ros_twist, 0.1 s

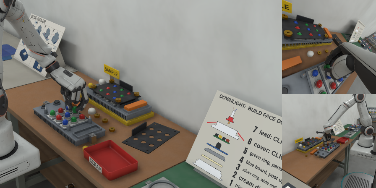R 514 145 76, 0 0 -100, 56 -83 0, 15, tips 20 47 177, 34 82 177, 9 84 178, -15 61 80, -31 60 72. Base. Camera -459 -1275 909, 64 65 -41, 72 -69 1

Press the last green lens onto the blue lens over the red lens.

twist: {linear: {x: 0.000, y: 0.002, z: -0.021}, angular: {x: 0.00, y: 0.00, z: 0.00}}
gripper: {position: 0.000}
thumb: {thumb_x: 0.000, thumb_y: 0.000, thumb_z: 0.000}
index: {index_x: 0.000, index_y: 0.000, index_z: 0.000}
middle: {middle_x: 0.000, middle_y: 0.000, middle_z: 0.000}
ring: {ring_x: 0.000, ring_y: 0.000, ring_z: 0.000}
little: {little_x: 0.000, little_y: 0.000, little_z: 0.000}
cmd_vel: {linear: {x: 0.000, y: 0.000}, angular: {z: 0.00}}
